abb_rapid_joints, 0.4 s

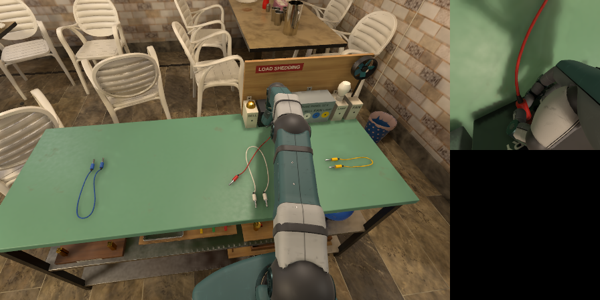R joints 21 73 40 48 -127, 757 -305 43, 40 -66 -63, -1 69 -73, 1, tips 22 35 106, 19 57 108, 7 45 62. Torso joints 600. Base. Head -15 49. Camera 13 152 769, 64 -17 -75, -26 -97 0
MoveAbsJ [20.9,73.1,40.1,47.6,-127.3], vmax, fine, tool0;
g_MoveTo 1.2;
Set_thumb [21.9,34.8,105.7];
Set_index [19.1,57.2,107.8];
Set_middle [6.7,45.0,62.4];
Set_torso [599.6];
Set_base [0.0,0.0,0.0];
Set_head [-15.1,48.6];

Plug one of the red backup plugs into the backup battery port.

MoveAbsJ [20.9,71.7,42.5,46.1,-127.1], vmax, fine, tool0;
g_MoveTo 7.2;
Set_thumb [22.0,29.8,106.7];
Set_index [19.1,61.3,107.4];
Set_middle [6.7,44.7,63.1];
Set_base [0.5,0.0,0.1];
